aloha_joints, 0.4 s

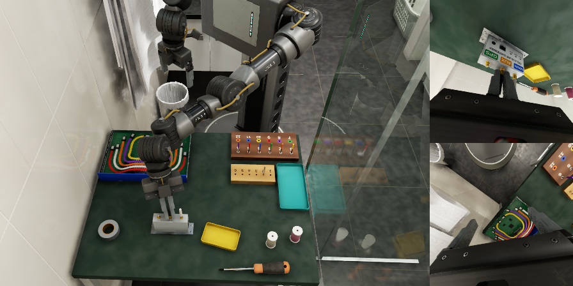R joints 142 -8 -129 101 -34 43 -158, 456 12 236, 0 0 -100, 0 100 0, 110. L joints 75 -4 -25 18 35 -79 36, 798 303 91, 27 44 -85, -85 53 0, 8. Torso joints 656. Camera 1111 762 1077, -47 -42 -77, -66 75 0
[1.308, -0.074, -0.443, 0.319, 0.618, -1.384, 0.624, 0.07, 2.475, -0.132, -2.249, 1.761, -0.601, 0.743, -2.759, 1.00, 0.656]

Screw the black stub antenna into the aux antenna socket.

[1.069, 0.035, -0.307, 0.885, 0.640, -1.479, 0.052, 0.00, 2.475, -0.131, -2.249, 1.762, -0.601, 0.743, -2.759, 1.00, 0.656]
